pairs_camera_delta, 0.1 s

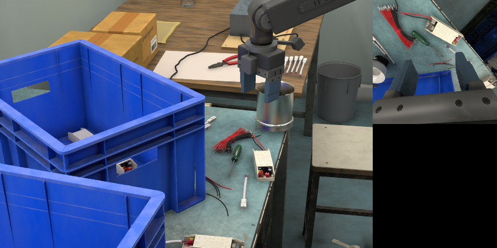R 167 -76 1399, 3 89 46, 64 34 -69, 63. Camera 767, -2 -89 -46

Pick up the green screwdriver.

position x=-15 y=+33 z=+28 rotation rx=-0.2 ry=-8.4 rz=-4.4 grip=-11
